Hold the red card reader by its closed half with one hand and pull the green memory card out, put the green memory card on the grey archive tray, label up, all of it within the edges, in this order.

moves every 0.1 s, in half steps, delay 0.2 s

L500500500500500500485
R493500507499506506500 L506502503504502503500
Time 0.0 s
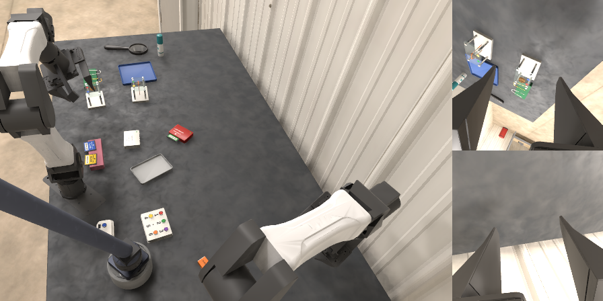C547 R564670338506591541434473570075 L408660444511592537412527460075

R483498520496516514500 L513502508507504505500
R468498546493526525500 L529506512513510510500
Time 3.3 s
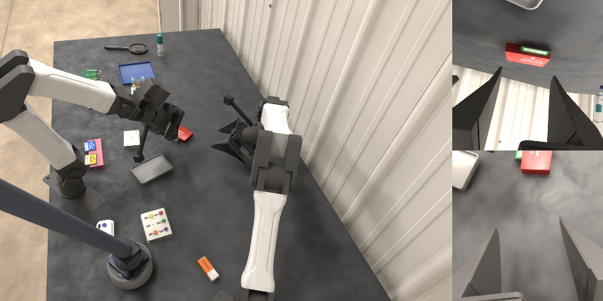C547 R505684434437575521531499595075 L471689441536571561415498552060

L507524509500496500500
L508512503
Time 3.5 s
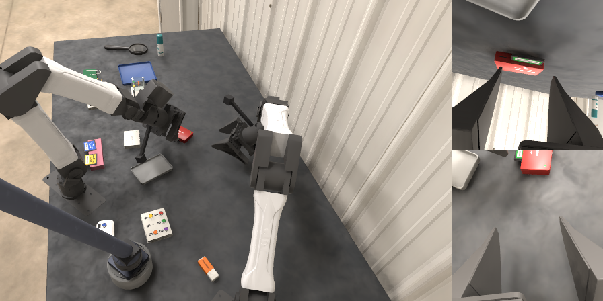C547 R505684434437575521531499595075 L470694443533573561413497550060

hold
hold
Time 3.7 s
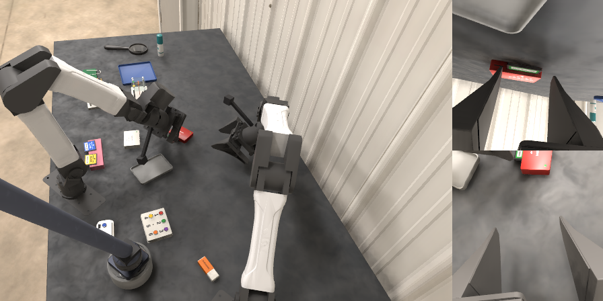C547 R505684434437575521531499595075 L470696444531573560413497549060

hold
L506504501498500500496
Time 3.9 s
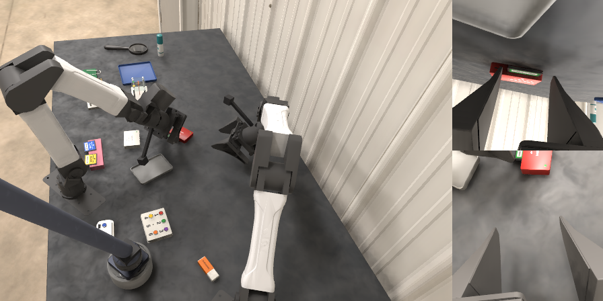C547 R505684434437575521531499595075 L471697444532573560413497549060

L508510499494500501500
L510512501492502503500
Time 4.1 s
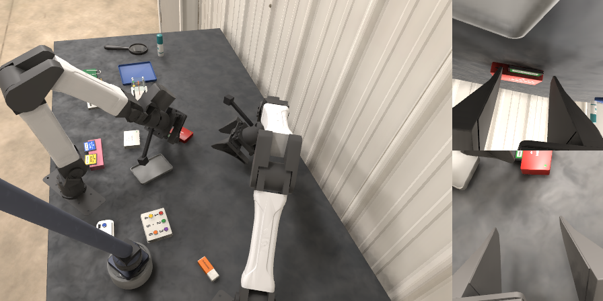C547 R505684434437575521531499595075 L471697444532573560413497549060

L510512503492504503500
L506510501494504503500
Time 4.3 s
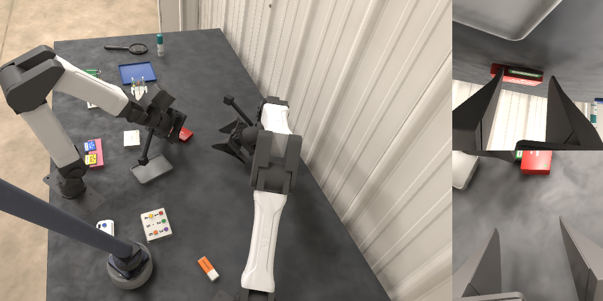C547 R505684434437575521531499595075 L471697444531574560413497549056

L502508500495504503479
L502506500
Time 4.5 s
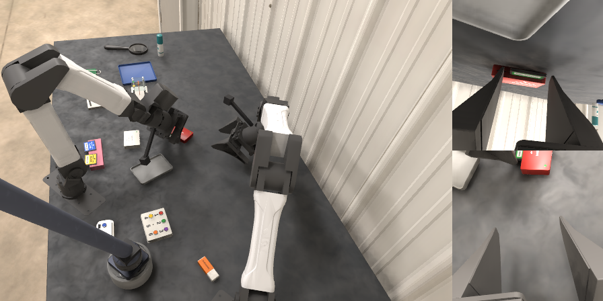C547 R505684434437575521531499595075 L472698445531574559413497549056

hold
hold
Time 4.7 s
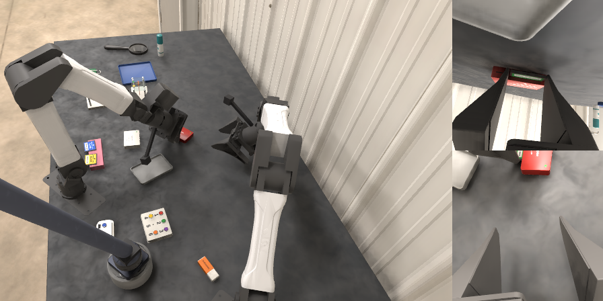C547 R505684434437575521531499595075 L473698445531575558413498550042

L501504496498504502500
L507502493497512504490
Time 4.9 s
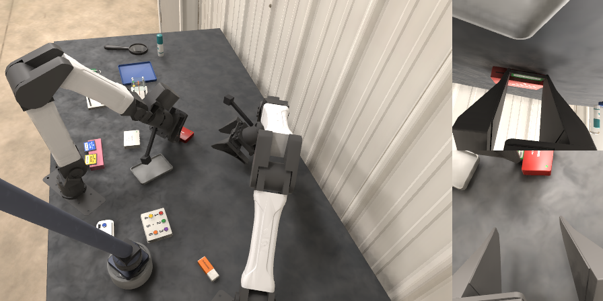C547 R505684434437575521531499595075 L473698445531575558413497550042

L518500488497524504500
L530496488498544502500
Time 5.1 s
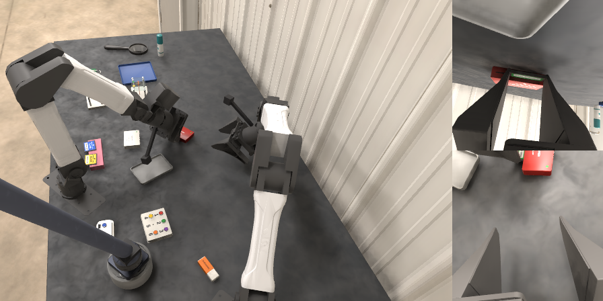C547 R505684434437575521531499595075 L473698445531575558413497550042

L540496487498562500500
L549494484498578498500
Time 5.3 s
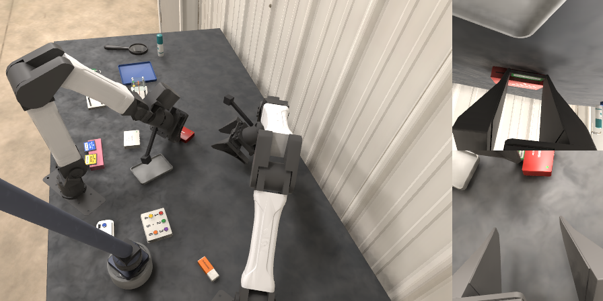C547 R505684434437575521531499595075 L474698445532575557415497552042

L555494483499590496500
L553496479499598496500
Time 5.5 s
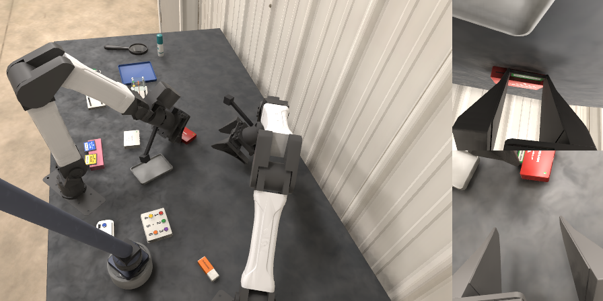C547 R505684434437575521531499595075 L475698444537576553420497560042

R497500504 L552498475496600497500
R499508504499502496500 L548500472496602497500
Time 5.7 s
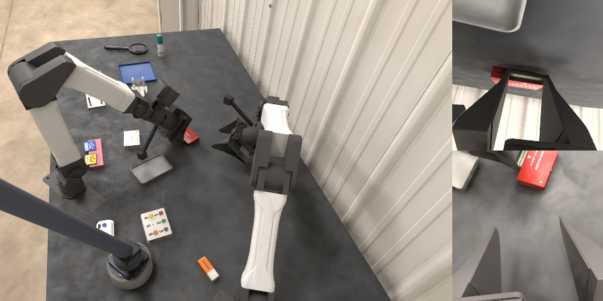C547 R505684434437575521531499595075 L478698444545577545431498573042

R500518502496504487500 L544502470494602497500
R498530502494504481500 L539504467494600497500
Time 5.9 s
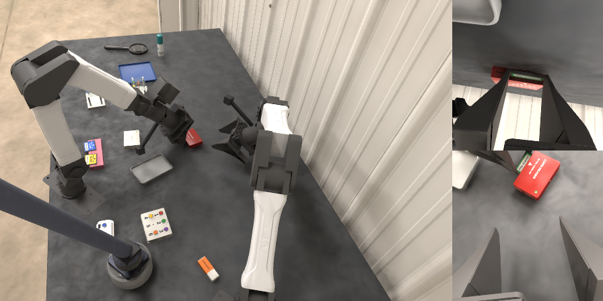C547 R505684434437575521531499595075 L481698443554577534448498585042

R496538499491504475500 L535504464492596497500
R496542499492504473500 L534502470494588497500
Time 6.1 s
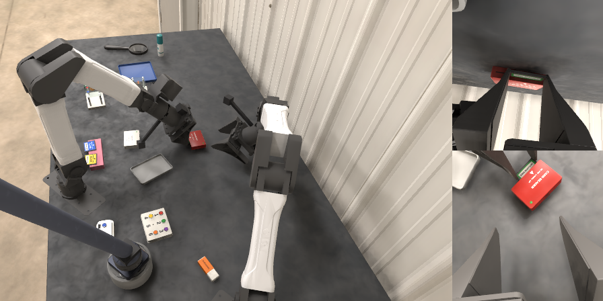C547 R505684434437575521531499595075 L484698443560577522467499594042

R496542499492504473500 L533500476494578497500
R498540500491504477500 L533500482496560497500
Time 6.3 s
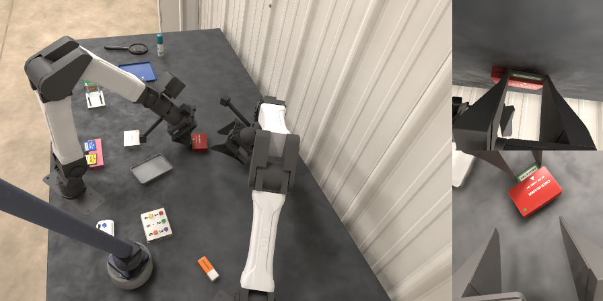C547 R504686434441578520531499595075 L487698442563577508488500599042

R500534500493502481500 L534502486
R502526500 L528502490
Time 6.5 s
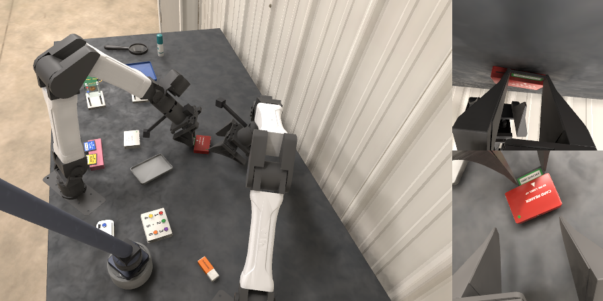C547 R503688434445582519531498595075 L490698441564577496506500600042

R500520500 L523502495498510498500
R500514500
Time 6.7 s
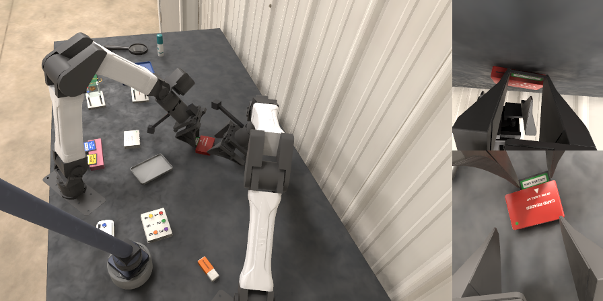C547 R503690434449584518531498595075 L493698441563577488518500598042

R500510500497502495500
hold
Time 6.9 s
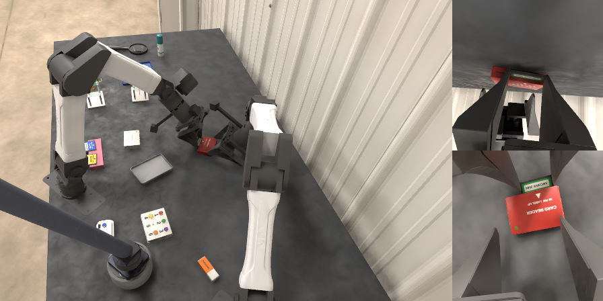C547 R502692434451585517531498595075 L495698441563577486521500598042

R502506500 L506500499498500498500
hold
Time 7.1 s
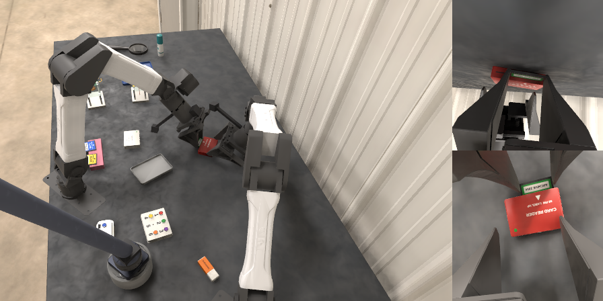C547 R502692434452586517531498595075 L495699440562577486522500598042

hold
L506498499
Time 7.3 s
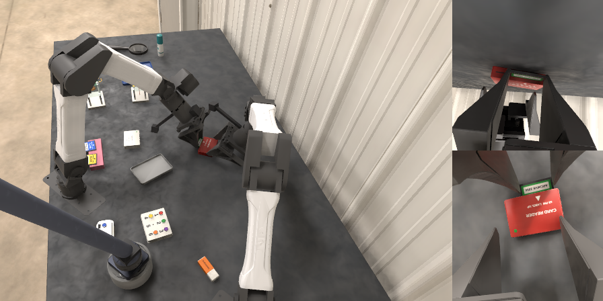C547 R502692434452586517530498595075 L495699440562577486522501598042

hold
R505506505498500498500
R507506509500496498500
R506506513502496498500
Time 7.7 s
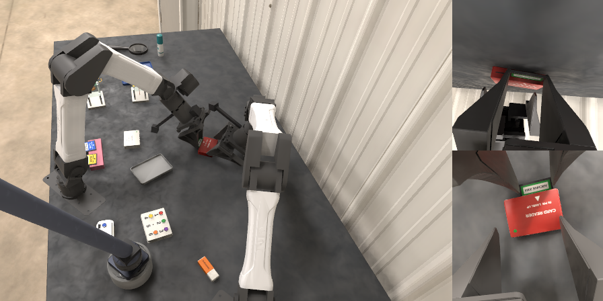C547 R502692434452586517530498595075 L495699440562577486522501598042

R505508511504496499500
R503514506
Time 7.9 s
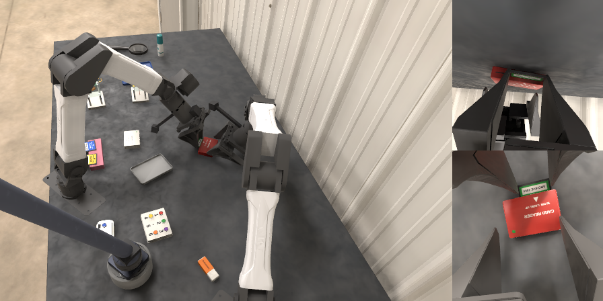C547 R503692435452586518531497595075 L495699440562577486522501598042

R501518504504496499500
R503524505505496497500
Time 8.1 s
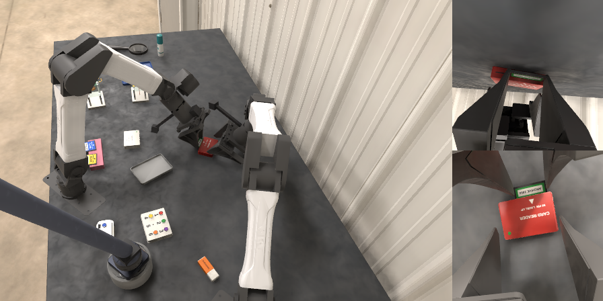C547 R503692436452586518530496595075 L495699440562577486522501598042

R504528503
R504526501
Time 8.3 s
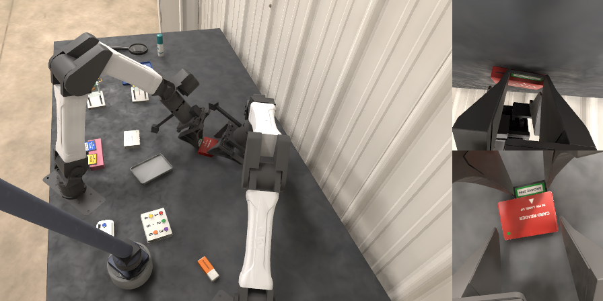C547 R503693436452586518530496595075 L495699440562577486522501598042

R502524498
R504518501503498496500
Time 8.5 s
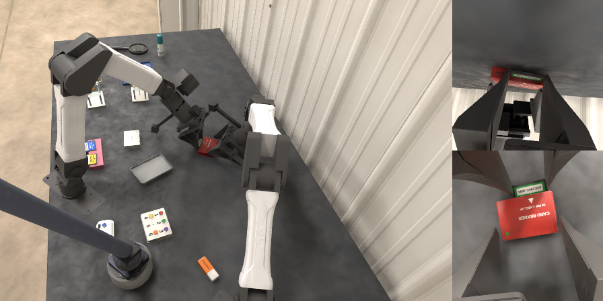C547 R503694436452586518529496596075 L495699440562577486522501598042

R504512501503498496487
R508512501501498494500
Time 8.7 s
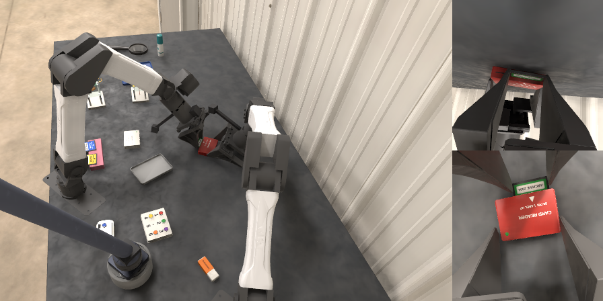C547 R503696436452586518529496596075 L495699440562577486522501598042

R508514497497498494500
R509516495
